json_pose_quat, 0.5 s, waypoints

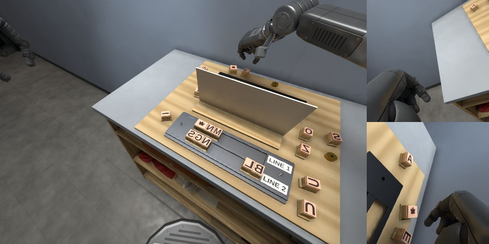R 739 -175 968, 37 -30 -88, 63 78 0, 18, tips 15 24 124, 15 70 126, 6 43 74, -10 40 66, -21 39 60. L 392 398 1106, 0 0 -100, -98 17 0, 25, tips 15 -19 124, 15 -75 125, 6 -43 74, -10 -40 66, -21 -39 59. Base. Head 7 42. Camera 149 11 1271, 63 9 -78, 12 -99 -2
{"right": {"position": [0.739, -0.175, 0.968], "rotation": [0.230, 0.323, 0.914, -0.084], "gripper": 0.018, "thumb": [0.015, 0.024, 0.124], "index": [0.015, 0.070, 0.126], "middle": [0.006, 0.043, 0.074], "ring": [-0.010, 0.040, 0.066], "little": [-0.021, 0.039, 0.060]}, "left": {"position": [0.392, 0.398, 1.106], "rotation": [0.001, 0.643, -0.766, -0.001], "gripper": 0.025, "thumb": [0.015, -0.019, 0.124], "index": [0.015, -0.075, 0.125], "middle": [0.006, -0.043, 0.074], "ring": [-0.010, -0.040, 0.066], "little": [-0.021, -0.039, 0.059]}, "base": [0.000, 0.000, 0.000], "head": [0.120, 0.739]}

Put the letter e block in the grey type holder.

{"right": {"position": [0.765, -0.184, 0.931], "rotation": [0.247, 0.276, 0.926, -0.075], "gripper": 0.017, "thumb": [0.015, 0.024, 0.125], "index": [0.015, 0.070, 0.125], "little": [-0.021, 0.039, 0.059]}, "left": {"thumb": [0.016, -0.019, 0.124], "ring": [-0.010, -0.041, 0.066]}}
